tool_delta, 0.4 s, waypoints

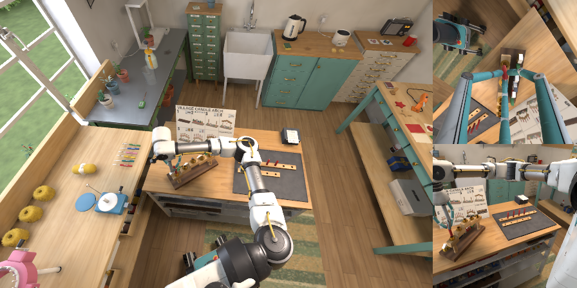R -230 934 464, 0 100 0, -17 0 99, 10, tips 0 -11 199, 10 5 200, -10 6 200. Base. Camera 1173, 1 83 56, 100 -1 0

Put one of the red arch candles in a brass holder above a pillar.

R501498507495501500490t500505498i493497498m508496497 B500500500
